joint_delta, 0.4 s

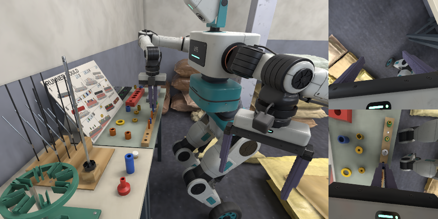R joints 98 20 -98 115 -86 82 20, 346 -32 74, 0 0 -100, -96 28 0, 8. L joints 107 126 -91 127 -90 107 -134, 180 520 116, 0 0 -100, 71 -71 0, 128. Torso joints 234. Base. Camera 450 772 450, -18 -88 -44, -98 19 1

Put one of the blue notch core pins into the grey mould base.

R552616548578569552463492 L500500500501500500500500 B500500500
